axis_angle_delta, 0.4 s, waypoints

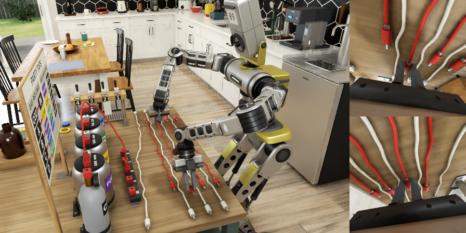R 451 -252 793, 2 -44 -90, 100 3 1, 16. L 432 330 794, -1 41 -91, -100 -5 -1, 16. Base. Camera 688 1151 1535, -21 -87 -45, -97 24 -2

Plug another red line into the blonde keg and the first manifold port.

right position: 1.0 2.7 7.3; rotation: 0.60 -0.56 -0.58 24.1; gripper: 0.0
left position: 1.3 -2.7 7.7; rotation: -0.56 -0.59 0.57 23.1; gripper: 0.0
base: 0.0 0.0 0.0
